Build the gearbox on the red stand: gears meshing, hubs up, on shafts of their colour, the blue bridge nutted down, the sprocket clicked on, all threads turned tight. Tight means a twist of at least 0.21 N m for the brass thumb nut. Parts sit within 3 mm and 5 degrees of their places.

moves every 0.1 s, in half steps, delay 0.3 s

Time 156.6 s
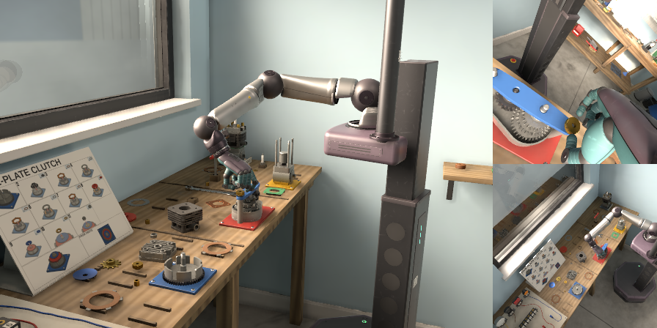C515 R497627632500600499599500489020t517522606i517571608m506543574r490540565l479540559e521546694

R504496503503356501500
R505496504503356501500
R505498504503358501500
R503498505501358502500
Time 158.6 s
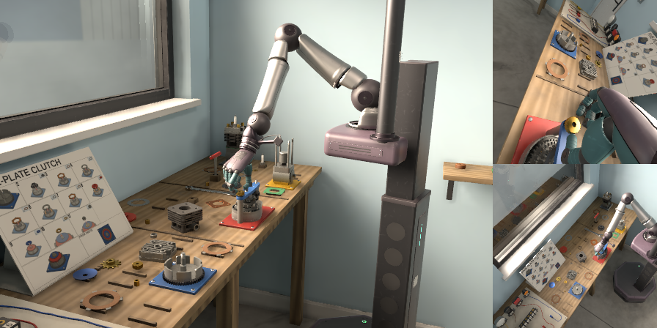C515 R497627633500600501455501411020t517522606i517571608m506543574r490540566l478539560e538504699

R500510500502390499500
R500516500500422500500
R499516498500458500500
R502512499
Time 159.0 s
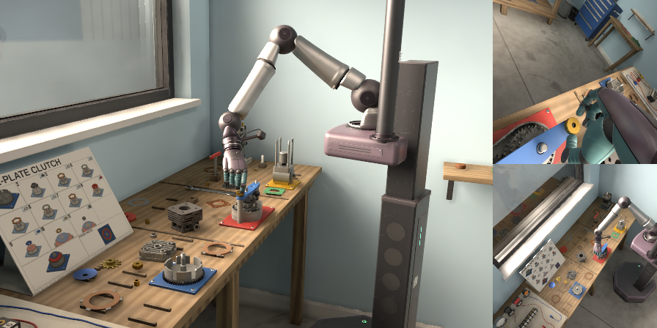C515 R497627633500600500537500407020t517522606i517571608m506543574r490540566l478539560e531510690

R502506499
R502502499500500500500
hold
hold
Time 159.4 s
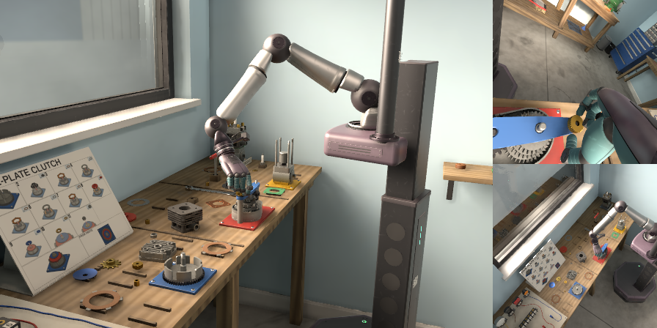C515 R497629633500600500560500420020t517522606i517571608m506543574r490540566l478539560e528515687

hold
Rt501505500i501495500
hold
Rt500504500i500495500
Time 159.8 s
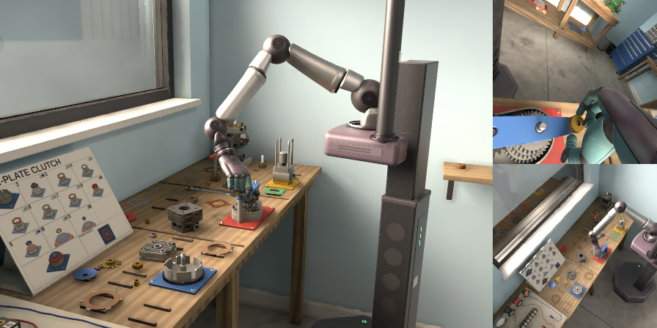C515 R497630632500600500560500420020t517522606i517571608m506543574r490540566l478539560e528515687

Rt500502500i500500499
hold
Rt500500499i501496498l501500499
Rt500504498i502491497m500500497r500500497l501501498
Rt500509497i502487495l501500497
R501498502500510500500m500500497r500500497l501500497
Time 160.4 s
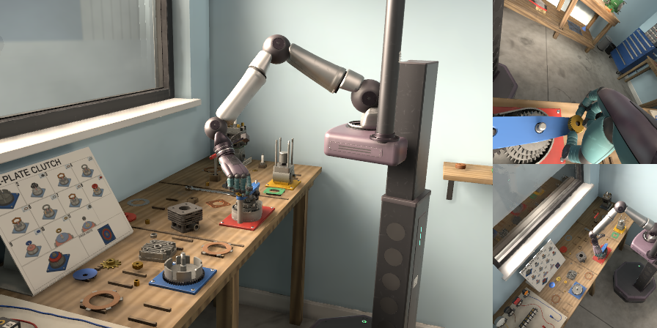C515 R497630632500600500560500420013t517527606i517568608m506543574r490540566l478539560e528515687

R500498504500538500500t501510496i502488495m500500497r500500497l501500497
R500498504500570500500m500500497r500500497e521470527
R500498504500604500500m500500497l500500498
R500498504500626500500t501509497m500500497r500501497l500500498
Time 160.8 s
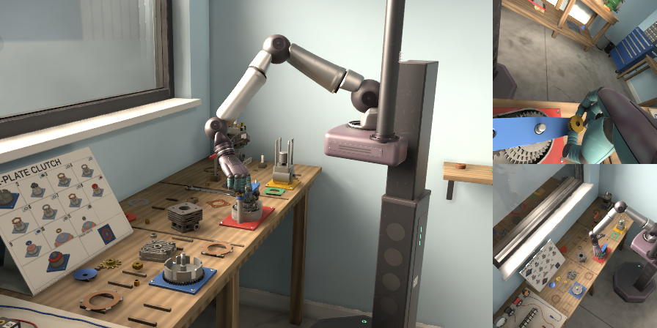C515 R497630632500600500557500418011t517528606i518565607m506543571r490540563l479539557e528515687

R501498506500638500500
R501498506500640500500t500507498i501491497m500500497r500501497l500501498
R504500507500636500500t500503499i500494499m500500497l500501498
R504500507501634502500t500504498i500493498r500501498e504548572
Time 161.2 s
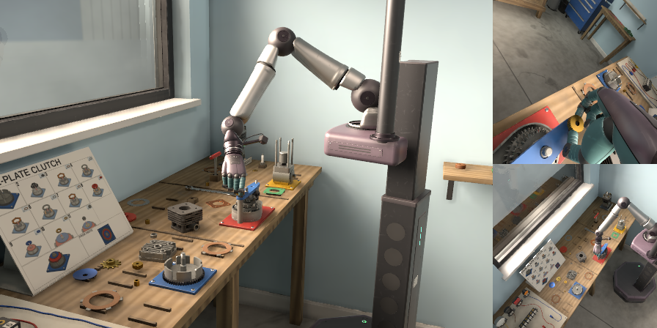C515 R497630632501600500497500400011t518529606i518565607m506543567r490540559l479539554e533509694

R504500507503636501500t501506497i501492497m500501498l500501499e485560540
R503500505503638501500t501507497i502490496r500501499e465560498
R505500504501640502500t500508496i502489495m500502499r500501499l500501499
R506500503501640502500t500510496i502488495r499502499
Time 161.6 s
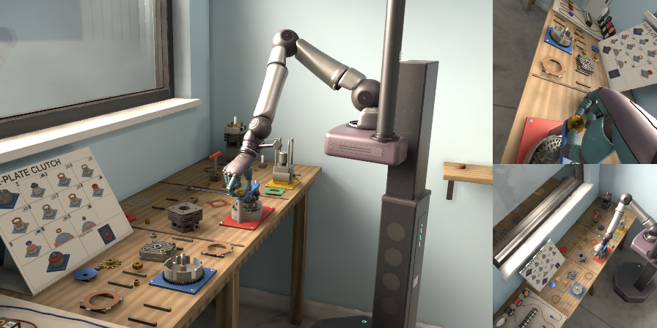C515 R497630633501600499424501435011t518528606i517565608m506543564r490541557l478540552e537511707

R505500502503640501500
R505500502503640501500e451554406
R505500502503640501500
R504500500502640499500
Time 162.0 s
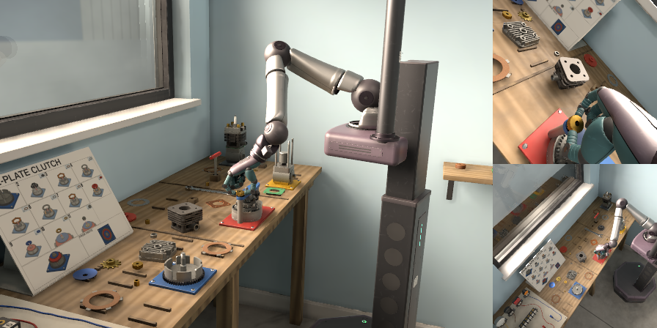C515 R498630633501600498401501516012t518528606i518564608m506545562r490543556l478541551e530520702

R504500500502640499500
R504500498502640499500e479562450
R502500499502640499500e486544456
R502500499501640497500
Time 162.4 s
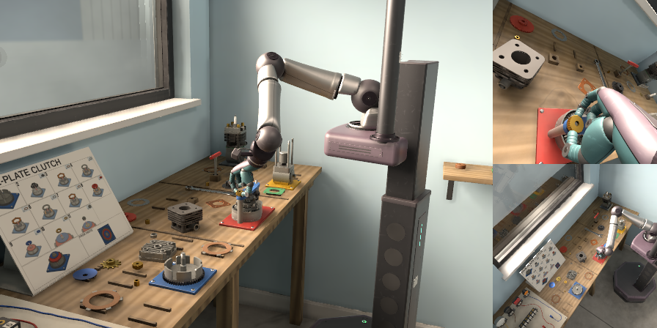C515 R498630633499600499448501585012t518528606i518564608m506545562r489543556l478541551e523530687

R500500500499640498500
R500500500500640500500
R498500501500640500500
R498500501500640500500
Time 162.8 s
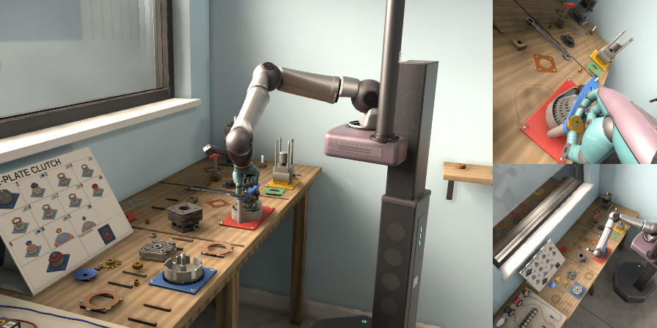C515 R498630632500600500531500595012t518528606i518564608m506545562r489543556l478541551e520538679

R498500501498642501500
R496500502498634501500e515524585
R496500502498612501500
R498500501498584501500
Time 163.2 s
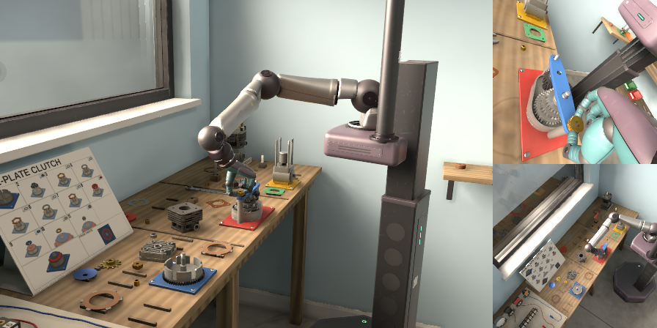C515 R498630632500600501596500529012t517528606i518564608m506545562r489543556l478541551e520546687

R498500501498548501500
R499500503498522501500
hold
Rt503508496i501491496
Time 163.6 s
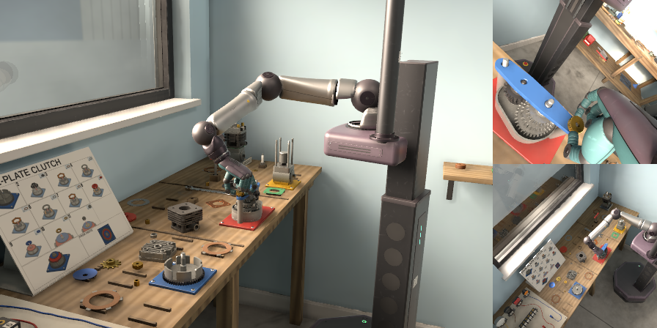C515 R498630632501600501596499474012t516528606i518564608m506545562r489543556l478541551e522548699

R501500502t502504498i500494498
Rt503505497i501493497
Rt502510495i502488494m500499501r500499501l501500501
R503500501501504502500t502516493i503483491
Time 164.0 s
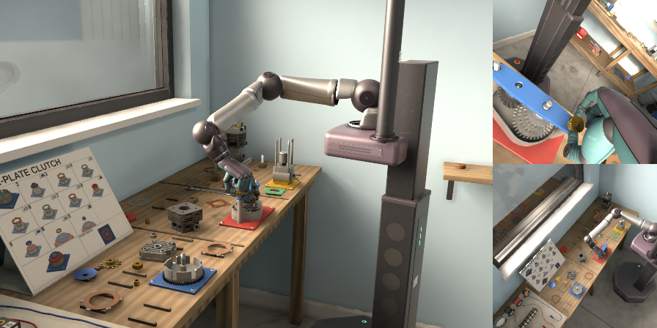C515 R497630632501600500596499471012t517528606i518565608m506545562r489543556l478541551e523548700

R503500501501514502500t502518491i504480489
R501500502500526500500t503519491i504480489r500501499
R501498502500532500500t502515493i503484492m500501499l500501499
R501498502500536500500
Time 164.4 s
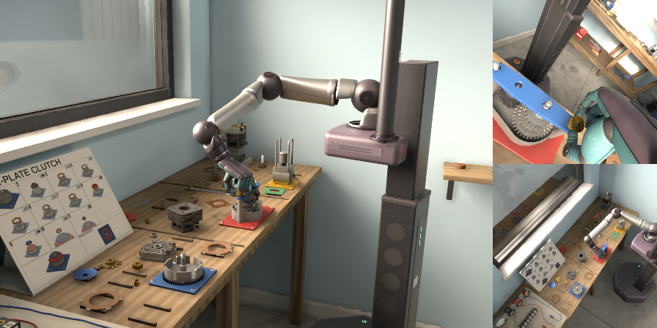C515 R497630632500600501595500470011t517529606i517565607m506545563r490542557l478541551e523548700

R501498502498536501500t503518492i504481490
R501498502498536501500t503520490i504479488e513506534
R501498502498536501500t504523488i505477486
R501498502501536502500
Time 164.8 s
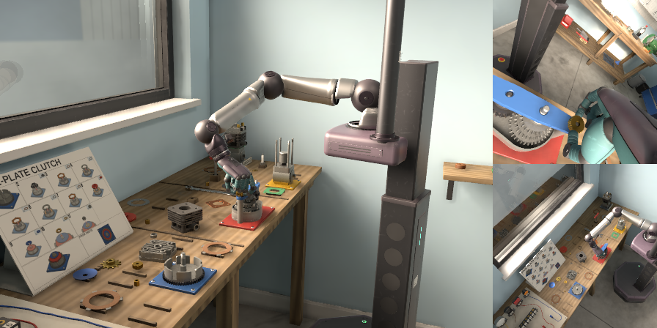C515 R497630632501600501588500452011t517529606i518564607m506545563r490543556l478542551e524547704

R502498504500536500500t506523488
R501498502500536500500
R501498502500536500500
R501498502501536502500
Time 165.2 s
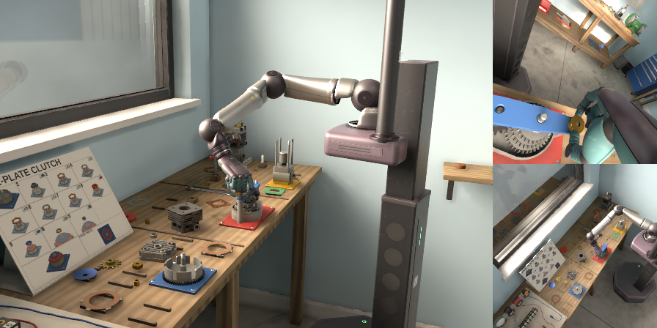C515 R497630632500600501574500433010t514530606i518564607m506545562r490543556l478542551e527547711

R501498502499536503500
R501498502498538501500
R499498503498538501500
R499498503500538500500
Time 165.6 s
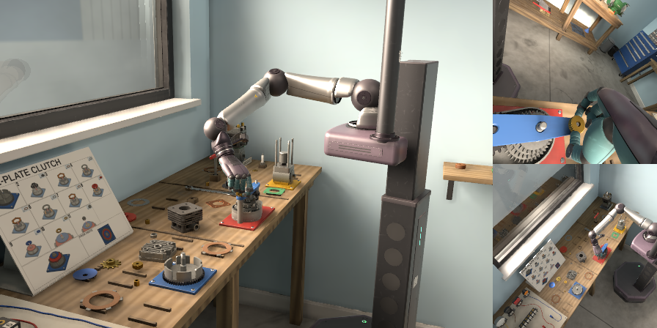C515 R497630632500600501560500420010t513530606i519564607m506545562r490543556l478542551e529546714

R499498503500536500500t510523487
R499498503500534500500
R498498501498524501500
hold
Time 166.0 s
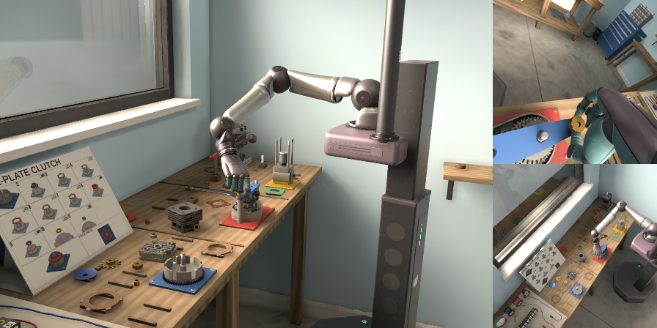C515 R497630632501600500542500409010t512530606i519564607m506545562r490543556l478542551e532544719

Rt512523487
hold
hold
Rt509516492i502484492
